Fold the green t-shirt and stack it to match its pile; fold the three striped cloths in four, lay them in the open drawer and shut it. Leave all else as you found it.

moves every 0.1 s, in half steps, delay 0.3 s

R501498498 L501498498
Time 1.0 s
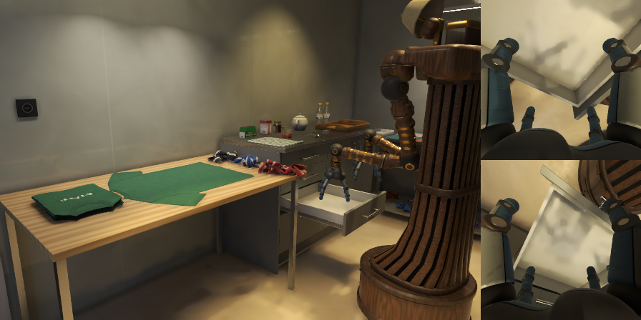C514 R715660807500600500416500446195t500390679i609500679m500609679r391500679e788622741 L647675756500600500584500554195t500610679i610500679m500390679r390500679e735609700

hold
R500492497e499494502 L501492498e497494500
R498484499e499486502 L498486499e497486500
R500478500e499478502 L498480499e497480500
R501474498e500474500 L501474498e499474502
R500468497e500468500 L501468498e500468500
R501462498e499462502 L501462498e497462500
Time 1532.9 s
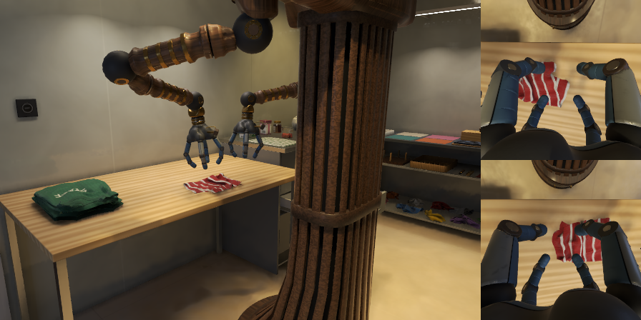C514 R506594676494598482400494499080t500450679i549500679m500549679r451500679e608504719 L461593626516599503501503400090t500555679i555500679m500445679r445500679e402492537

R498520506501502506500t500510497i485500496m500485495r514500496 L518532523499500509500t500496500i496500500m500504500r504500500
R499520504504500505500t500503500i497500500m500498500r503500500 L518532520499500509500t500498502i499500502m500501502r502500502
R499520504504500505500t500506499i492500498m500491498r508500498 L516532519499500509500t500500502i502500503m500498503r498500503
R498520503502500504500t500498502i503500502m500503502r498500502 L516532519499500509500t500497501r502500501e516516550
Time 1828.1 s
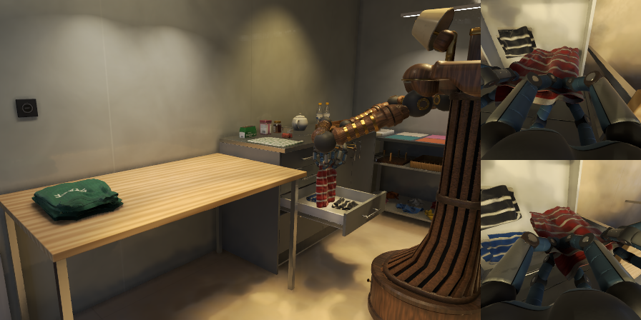C514 R653637787467590470406467504005t500487674i510496674m498511674r489502674e769538839 L633633767505599510502510401006t500514673i510504672m499488673r489498671e606575660

hold
L501498498
hold
hold
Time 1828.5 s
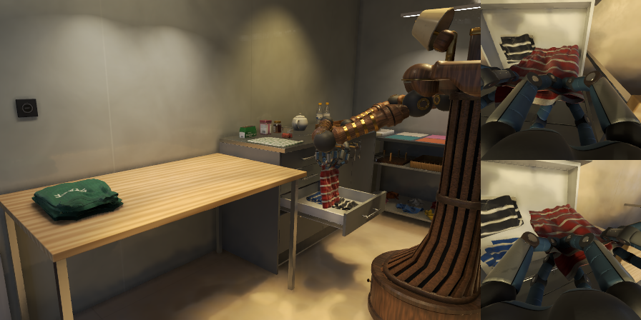C514 R655636785470590469405470504005t500487674i510496674m498511674r489502674e769536839 L636633765507600507502507400006t500514673i510504672m499488673r489498671e605574659

hold
hold
hold
hold
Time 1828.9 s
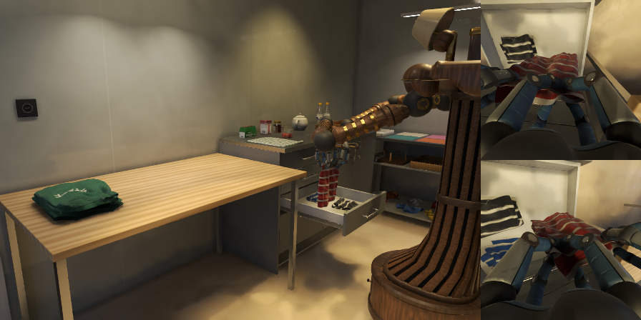C514 R655636785470590468405470504005t500487674i510496674m498511674r489502674e769536839 L636633765507599507502507400006t500514673i510504672m499488673r489498671e605574659

hold
hold
hold
hold
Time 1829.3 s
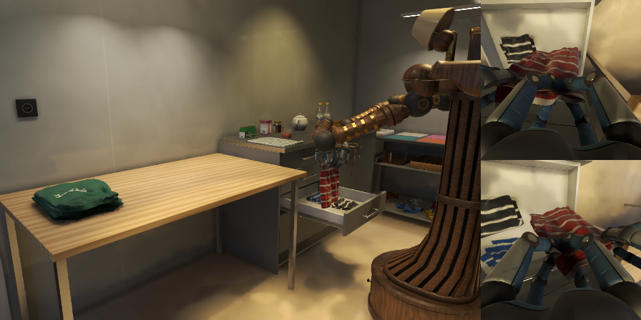C514 R655636785470590468405470504005t500487674i510496674m498511674r489502674e769536839 L636633765507599507502507400006t500514673i510504672m499488673r489498671e605574659

hold
hold
hold
hold
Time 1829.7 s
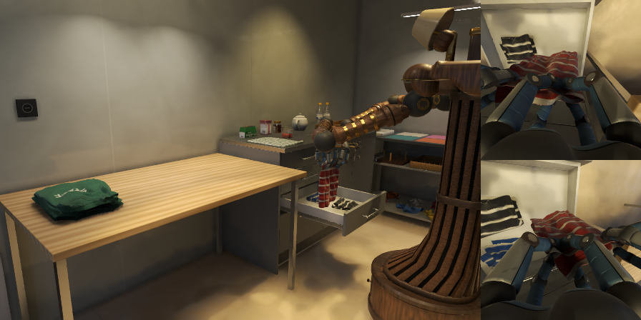C514 R655636785470590468405469504005t500487674i510496674m498511674r489502674e769536839 L636633765507599507502507400006t500514673i510504672m499488673r489498671e605574659

hold
hold
hold
hold
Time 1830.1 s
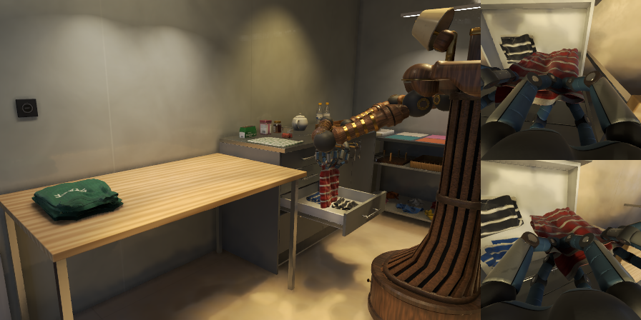C514 R655636785470590468405469504005t500487674i510496674m498511674r489502674e769536839 L636633765507599507502507400006t500514673i510504672m499488673r489498671e605574659

hold
hold
hold
hold
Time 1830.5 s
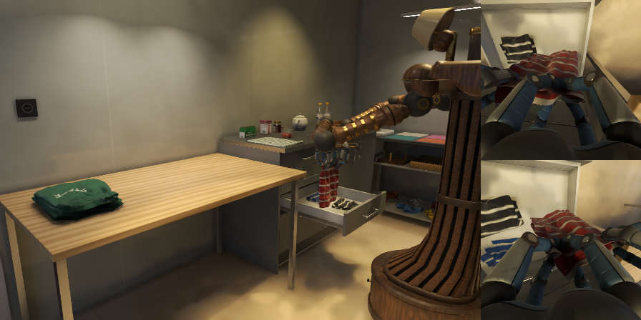C514 R655636785470590468405469504005t500487674i510496674m498511674r489502674e769536839 L636633765507599507502507400006t500514673i510504672m499488673r489498671e605574659

hold
hold
hold
hold
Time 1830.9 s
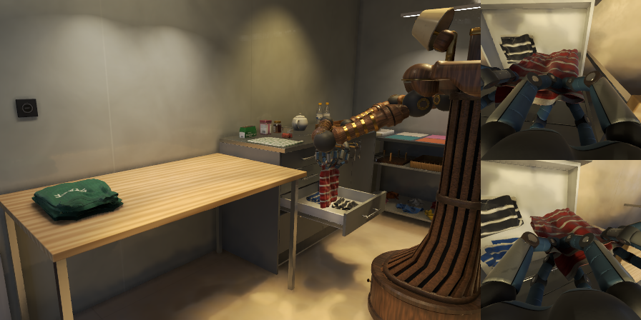C514 R655636785470590468405469504005t500487674i510496674m498511674r489502674e769536839 L636633765507599507502507400006t500514673i510504672m499488673r489498671e605574659

hold
hold
hold
hold
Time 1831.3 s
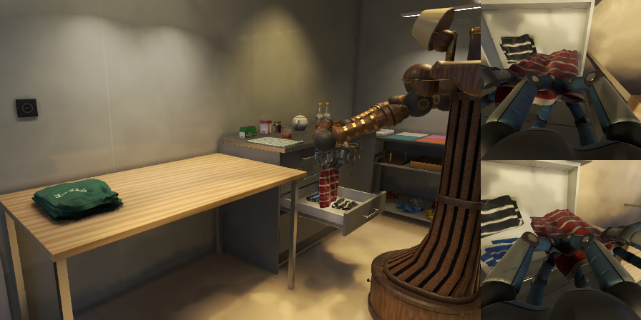C514 R655636785470590468405469504005t500487674i510496674m498511674r489502674e769536839 L636633765507599507502507400006t500514673i510504672m499488673r489498671e605574659

hold
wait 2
R513430485e515458506 L516430484
R519364479e524420507 L522364479e488476504
R489348512e506424502 L486346512e475422531
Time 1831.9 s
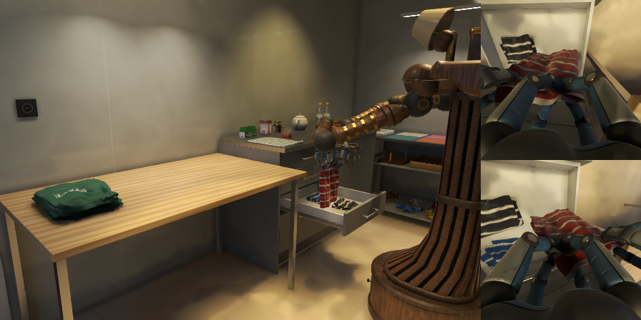C514 R655636785470590468405469504005t500487674i510496674m498511674r489502674e769536839 L636633765507599507502507400006t500514673i510504672m499488673r489498671e605574659

R458386542e483458496 L457386543e475406549
R502520497e494516501 L501518498e500500500
R556628442e512560504 L558628443e521588446
R513522482e502516501 L515524486e505524486
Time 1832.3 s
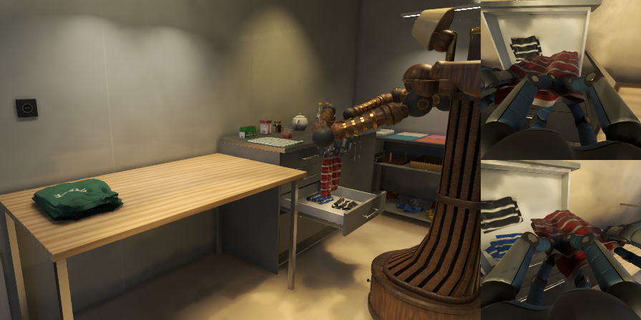C514 R656614785469590469405469504005t500487674i510496674m498511674r489502674e772523840 L636610764507599508502508400006t500514673i510504672m499488673r489498671e602565662

R451384549e483456496 L449384547e484428547
R493472510e493492500 L491472509e496482512
R555610446e508552503 L556610449e518574454
R510522485e502516501 L513522489e504520491
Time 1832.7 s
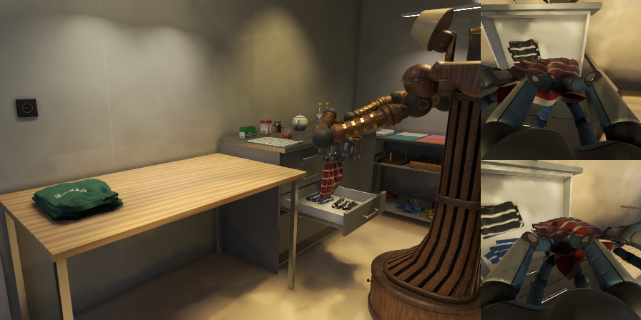C514 R657620783469590469405469504005t500487674i510496674m498511674r489502674e772526840 L638616763507599508502507400006t500514673i510504672m499489673r489498671e602567660

R446386552e482458494 L446384552e483426552
R477472525e485494497 L477470523e497478522
R535628464e497568500 L536628467e522578462
R528646468e494584498 L529648474e525584461
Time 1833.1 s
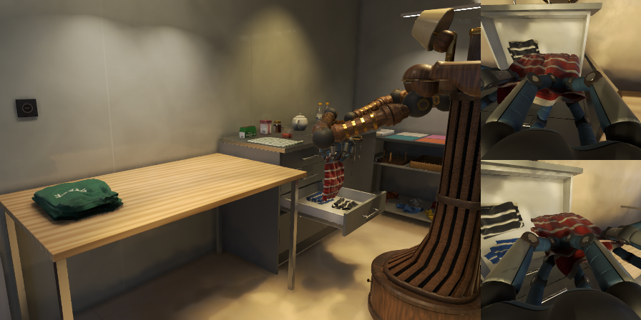C514 R657620783469590469405469504005t500487675i510496674m498511674r489502674e773525840 L638616763507599508502507400006t500514673i510504672m499489673r489498671e602567660

R495588504e486560495 L494586505
R487540515e482532494 L485536514
Re490508497
R503498500 L501498498
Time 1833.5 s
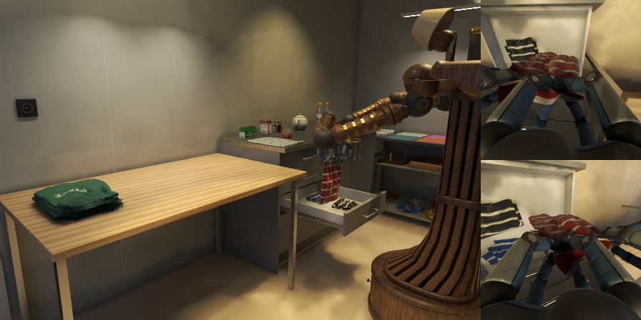C514 R657631783470590468405469504005t500487675i510496674m498511674r489502674e771532839 L638628763507599507502507400006t500514673i510504672m499489673r489498671e604573659

hold
hold
hold
hold
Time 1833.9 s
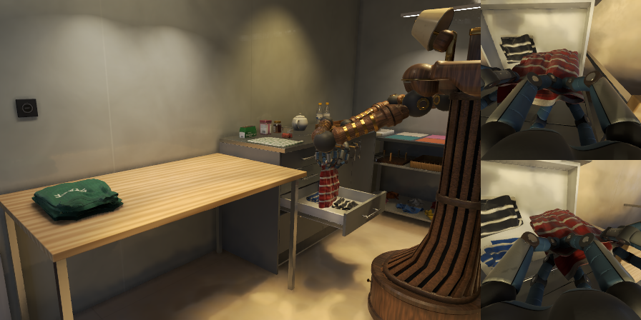C514 R655636785470590468405469504005t500487675i510496674m498511674r489502674e769535839 L636633765507600507502507400006t500514673i510504672m499489673r489498671e605574659

hold
hold
hold
hold
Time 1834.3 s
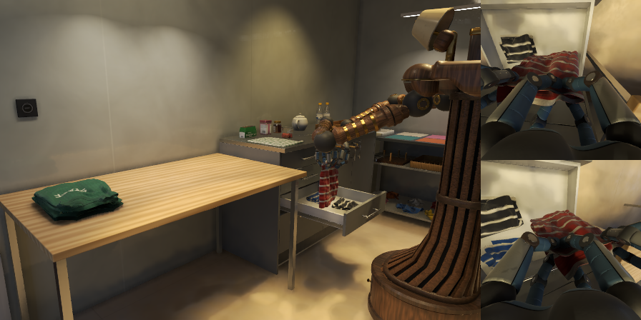C514 R655636785470590468405469504005t500487675i510496674m498511674r489502674e769535839 L636633765507599507502507400006t500514673i510504672m499489673r489498671e605574659

hold
hold
hold
hold
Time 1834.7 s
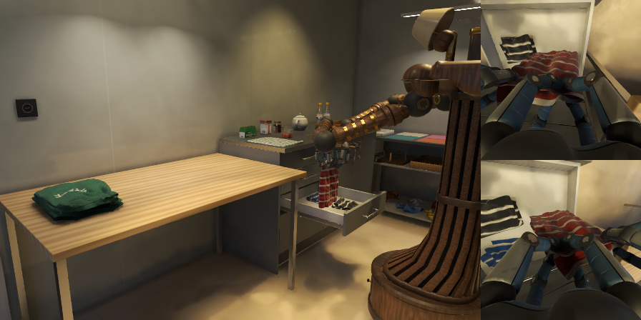C514 R655636785470590469405469504005t500487675i510496674m498511674r489502674e769535839 L636633765507599507502507400006t500514673i510504672m499489673r489498671e605574659

hold
hold
hold
hold
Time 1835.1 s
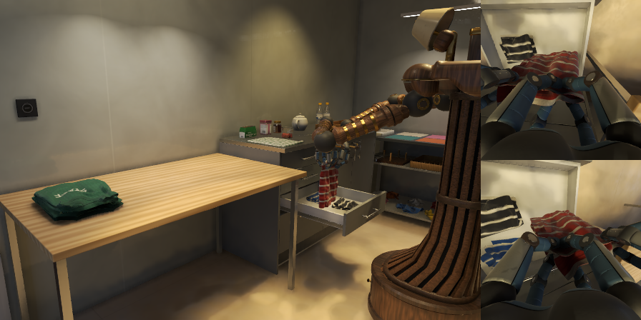C514 R655636785470590469405469504005t500487675i510496674m498511674r489502674e769535839 L636633765507599507502507400006t500514673i510504672m499489673r489498671e605574659

hold
hold
hold
hold
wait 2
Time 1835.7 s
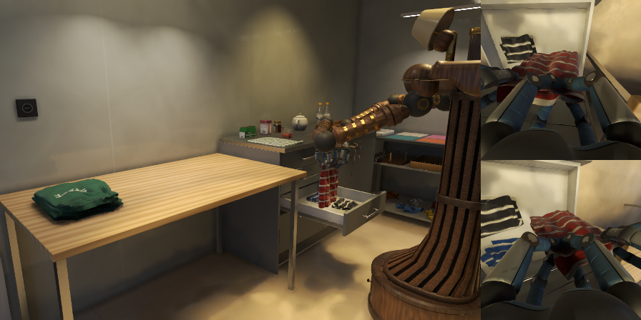C514 R655636785470590468405469504005t500487675i510496674m498511674r489502674e769535839 L636633765507599507502507400006t500514673i510504672m499489673r489498671e605574659

hold
hold
R500508500498500499500 L500508500500500497500
R499520502495500497500 L500518500496500495500
R500524500495500494500 L499522502495500494500
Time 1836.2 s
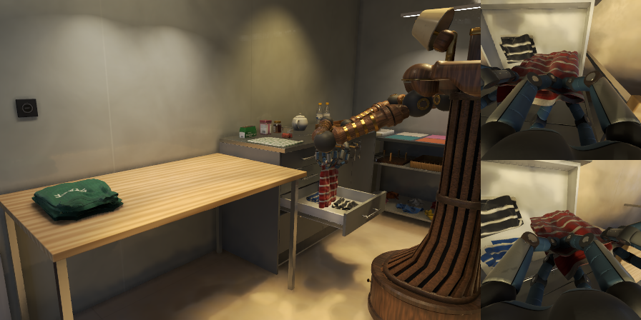C514 R655636785470590468405469504005t500487675i510496674m498511674r489502674e769535839 L636633765507599507502507400006t500514673i510504672m499489673r489498671e605574659

R500524500495500494500 L499522502496500495500
R498522499495500497500 L500520500495500497500
R498520503495500497500 L499520502495500497500
R491518509496500495500 L491518509496500495500
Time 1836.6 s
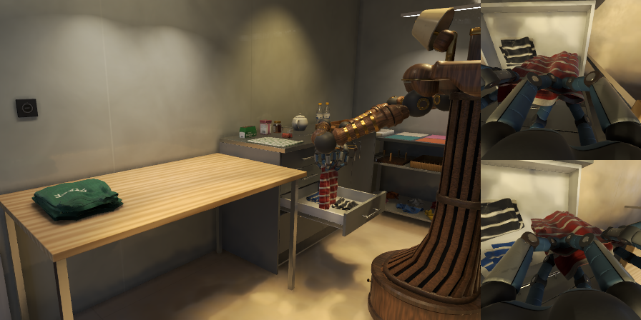C514 R655640785472590466404472505005t500487675i510496674m498511674r489502674e768539838 L635636765511599505502504400006t500514673i510504672m499489673r489498671e606576660

R484516516 L484516516
R482514519500500497500e479516492 L480514518498500499500
R482514519498500499500e479514492 L480514518498500499500
R480514518498500499500 L482512519498500499500
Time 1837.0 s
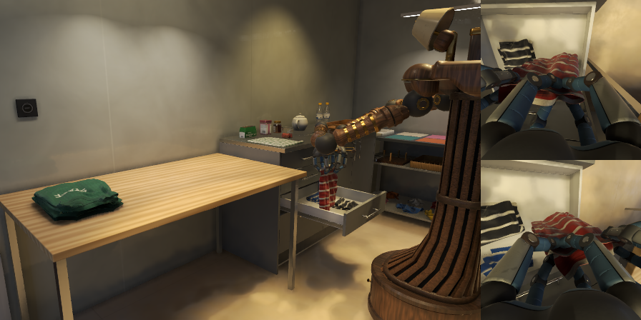C514 R653646787476589462403476506005t500487675i510496674m498511674r489502674e766544837 L634641767515599501502500400006t500514673i510504672m499489673r489498671e607577663

R480514518498500499500 L482512519498500499500
R482514519498500499500 L480514518498500499500
R483514517500500497500 L482514519498500499500
R483516517 L482514519e504494522
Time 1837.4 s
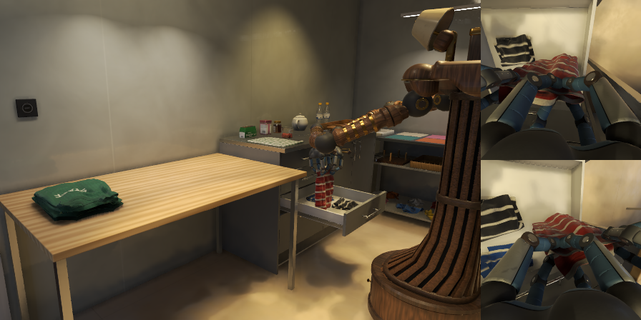C514 R649649791477589461403478506005t500487675i510496674m498511674r489502674e761548835 L629645771516599499502499400006t500514673i510504672m499489673r489498671e608577667

R483518517503502502500 L480516518503500502500e503494517
R481518516504502505500 L480516518505500503500
R483518517504500505500 L480516518504500505500
R483518517505500503500 L482518519504500505500
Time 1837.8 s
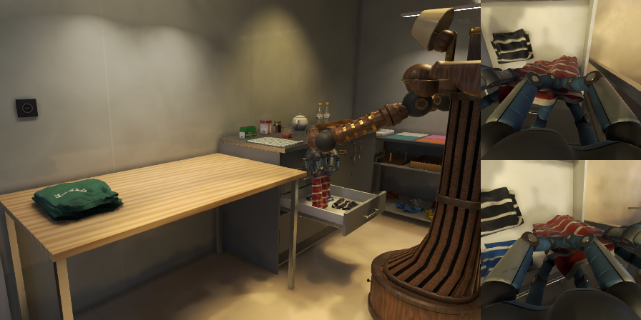C514 R645653796479589460402479506005t500487675i510496674m498511674r489502674e757552833 L625649776517599498502498400006t500514673i510504672m499489673r489498671e609576672

R483518517505500503500e478514489 L483518517505500503500
R483518517504500505500e483514490 L482516519505500503500
R484518516504500505500 L482516519504500505500
R488522514507500505500 L485520514505500506500
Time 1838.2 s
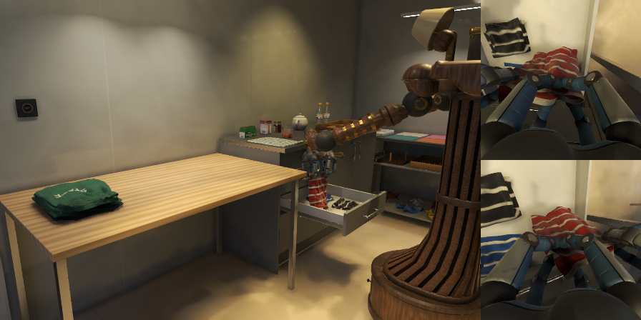C514 R640658800476590463403476506005t500487675i510496674m498511674r489502674e755555832 L620653780514599500502500400006t500514673i510504672m499489673r489498671e610576675

R489524512507502505500 L487524511508500506500
R491524509505502506500 L487524511507500507500
R491526509507500507500 L489524512507500507500
R490526510507500507500 L489524512507500507500
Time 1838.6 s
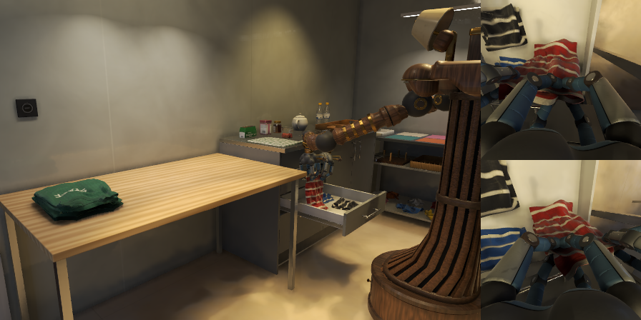C514 R637662803473590465404473504005t500487675i510496674m498511674r489502674e752558830 L616657784512599503502503400006t500514673i510504672m499489673r489498671e611577677

R489526509507500507500e490516490 L487524511507498507500e505506506
R491526509507500507500e491514491 L487524511507498507500
R493524507507500507500 L489522509507500507500
R497514505 L494514505
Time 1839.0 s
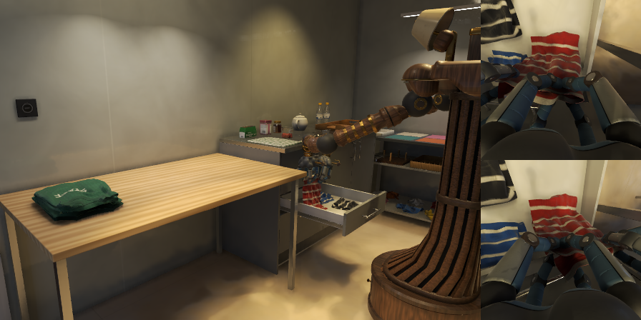C514 R634669806468590470405468503005t500487674i510496674m498511674r489502674e752562828 L613664787506599509501508400006t500514673i510504672m499489673r489498671e613580677

hold
hold
R501496498
hold
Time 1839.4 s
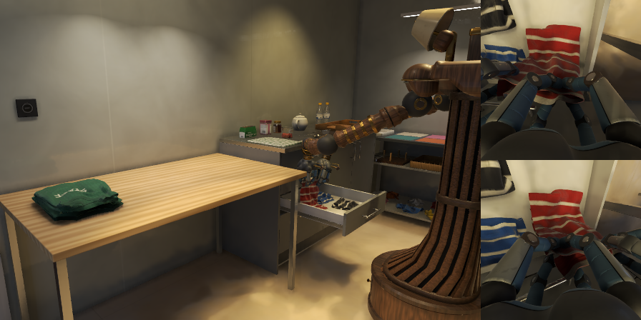C514 R632674808465590473407464502005t500487674i510496674m498511674r489502674e751564827 L610668789502599512501512401006t500514673i510504672m499489673r489498671e614581677

hold
hold
R501496498
hold
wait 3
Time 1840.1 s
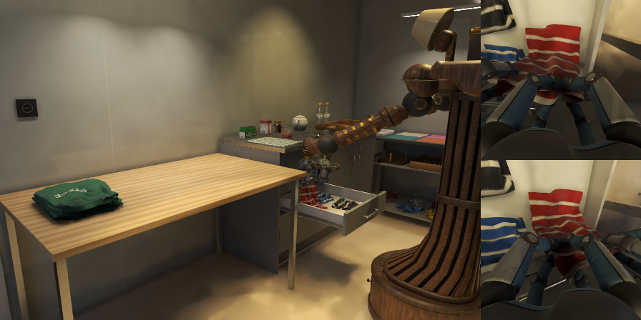C514 R632673808465590473407464502005t500487674i510496674m498511674r489502674e751564827 L610668789502599512501512401006t500514673i510504672m499489673r489498671e614582677

R497510500504500505500 L499508502504500505500
R494522505507500507500 L495518504507500507500
R493526507507500510500 L494522505507500510500
R490524507507500510500 L493520507509500511500
R491524509507500510500 L495520507509500511500
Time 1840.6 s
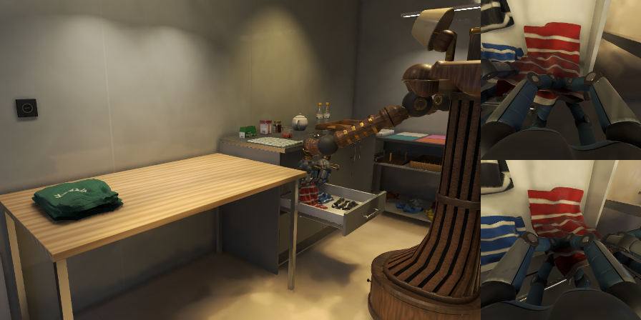C514 R631675808463589474408462501005t500487674i510496674m498511674r489502674e751564827 L610670790500599514501514401006t500514673i510504672m499489673r489498671e614582677

R491524509509500511500e497518490 L494520505507500510500
R493524507509500511500e497518490 L492520504507500510500
R493524507507500510500e496522488 L492520504509498511500
R493524507507500510500e496524488 L494520505509498511500
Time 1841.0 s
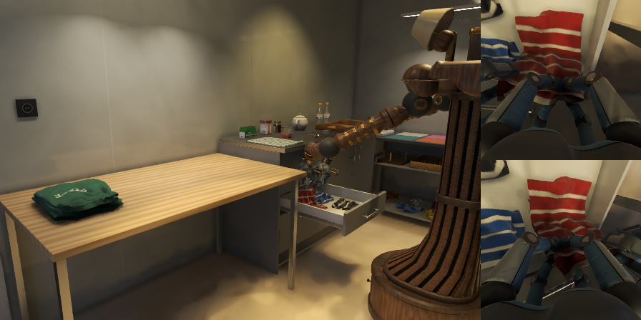C514 R629681811456588479411455499005t500487674i510496674m498511674r489502674e751569826 L608675792492598520500520402006t500514673i510504672m499489673r489498671e615585675

R493524507509500511500e498524489 L495522504507500510500
R499524502509500511500e500520490 L501522496507500510500
R505524496510500510500 L510522490510500510500
R506522495510502510500 L515522486510500510500
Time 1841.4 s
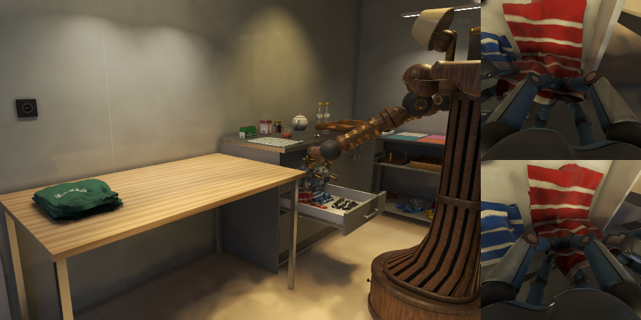C514 R626687813449585484415448496005t500487674i510496674m498511674r489502674e751572824 L606680793484595525499525403006t500514673i510504672m499489673r489498671e617588674

R507522493509502509500 L516522484510500510500
R510516490507500507500 L518518486507500507500e508518481
R510510485505500506500 L520516482504498505500e506514487
R513506485 L521512481501500506500
